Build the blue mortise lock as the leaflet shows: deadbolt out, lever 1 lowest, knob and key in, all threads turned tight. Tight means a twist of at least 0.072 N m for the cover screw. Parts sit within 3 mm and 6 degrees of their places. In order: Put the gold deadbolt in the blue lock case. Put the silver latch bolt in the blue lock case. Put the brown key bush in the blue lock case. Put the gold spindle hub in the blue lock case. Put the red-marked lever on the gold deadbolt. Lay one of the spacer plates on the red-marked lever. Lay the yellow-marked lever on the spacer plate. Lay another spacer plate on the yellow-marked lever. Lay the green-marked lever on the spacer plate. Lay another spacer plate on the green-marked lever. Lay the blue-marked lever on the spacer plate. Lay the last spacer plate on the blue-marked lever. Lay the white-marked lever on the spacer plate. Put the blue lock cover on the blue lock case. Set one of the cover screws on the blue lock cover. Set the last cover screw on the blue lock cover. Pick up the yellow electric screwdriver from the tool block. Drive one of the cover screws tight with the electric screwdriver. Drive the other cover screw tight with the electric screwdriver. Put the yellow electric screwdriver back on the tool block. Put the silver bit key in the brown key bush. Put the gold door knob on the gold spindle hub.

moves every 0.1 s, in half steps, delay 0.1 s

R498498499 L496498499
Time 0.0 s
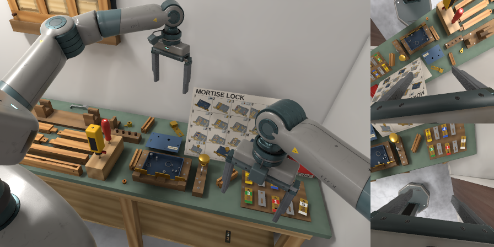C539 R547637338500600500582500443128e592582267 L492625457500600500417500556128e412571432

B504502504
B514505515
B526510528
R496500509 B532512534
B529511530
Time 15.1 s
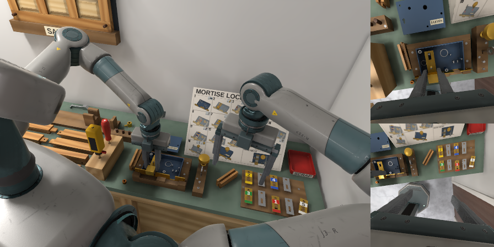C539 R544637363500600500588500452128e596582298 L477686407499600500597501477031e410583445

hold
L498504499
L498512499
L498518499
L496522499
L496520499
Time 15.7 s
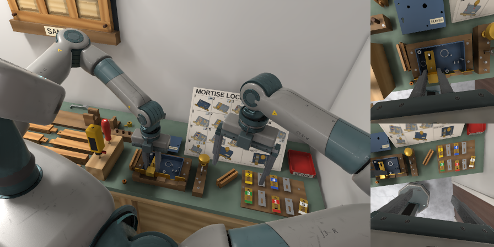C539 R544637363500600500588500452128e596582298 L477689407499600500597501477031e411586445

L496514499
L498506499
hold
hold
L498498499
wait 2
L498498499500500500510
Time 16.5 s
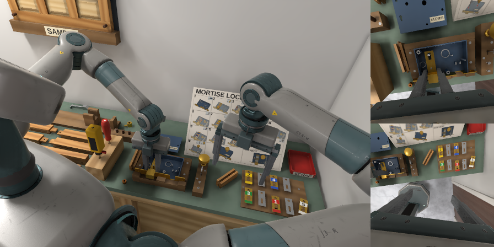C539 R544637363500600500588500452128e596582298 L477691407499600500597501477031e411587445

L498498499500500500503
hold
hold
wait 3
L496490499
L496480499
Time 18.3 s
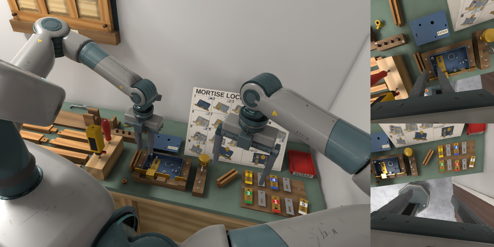C539 R544637364500600500588500452128e596582298 L466674422497600502592504460034e390577446

L416498616506540507500e406506501
L416498616506540507500e411512498
L416498616506538507500e416514496
L412498614504538506500e417514492
L409500611504540506500e416514490
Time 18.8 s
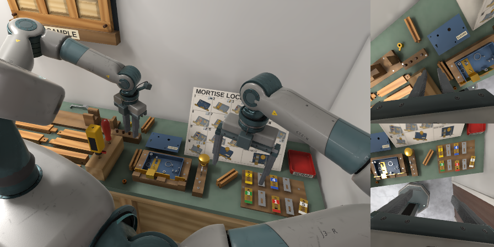C539 R544637363500600500588500452128e596582298 L451674443494600506579508439034e375579446

L405498609507540505500
L403498604509540505500
L398498600509540505500
L395498597509542504500
L392498594507542503500e412518473
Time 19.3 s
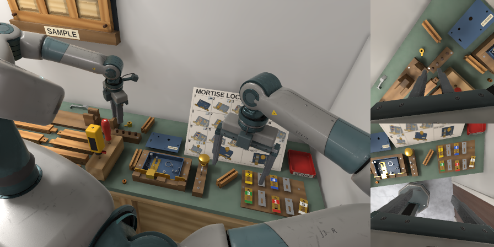C539 R544637364500600500588500452128e596582298 L430674468493599512556514418034e353583442

L392498592507542503500e417516471
L391496591509540504500e422514468
L393498590509540504500e427518468
L392496592510540502500e433520468
L392498592507540503500
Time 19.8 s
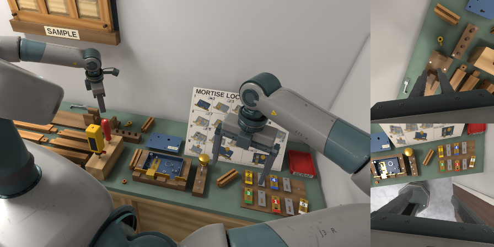C539 R544637364500600500588500452128e596582298 L410674485496598518532519407034e339586436

L392498592507540503500
L393498590509540504500
L394500588509540504500
L398518583509540504500
L407540576507536503500e485528494
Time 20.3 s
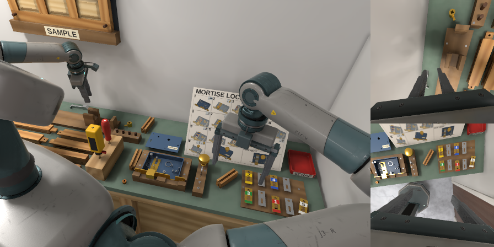C539 R544637364500600500588500452128e596582298 L386674506501597524502524403034e326592430

L429570558506528502500e500528504
L454586538506518502500
L478580519
L492560505
L498532499
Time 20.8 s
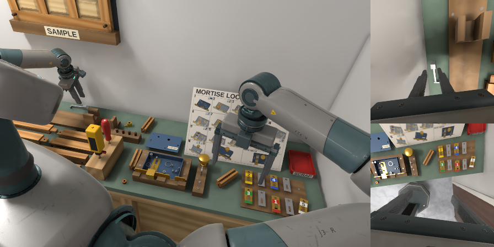C539 R544637364500600500588500452128e596582298 L374687516504596526487527405034e326597430

hold
hold
hold
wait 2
L503496497
L505496498
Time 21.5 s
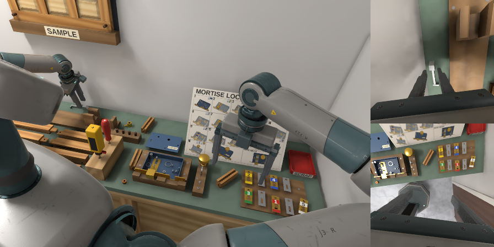C539 R544637364500600500588500452128e596582298 L374692516504596527486528405034e326598431

hold
hold
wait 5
L501504498
L502514501
L501526503
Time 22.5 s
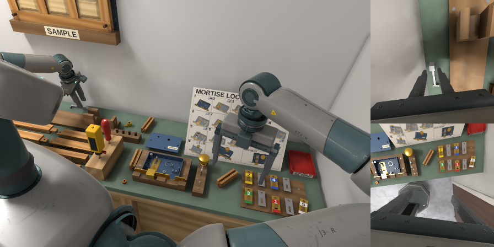C539 R544637364500600500588500452128e596582298 L374692516504596527486528405034e327599431

L502532505
L502530505
L502522505
L501512503
hold
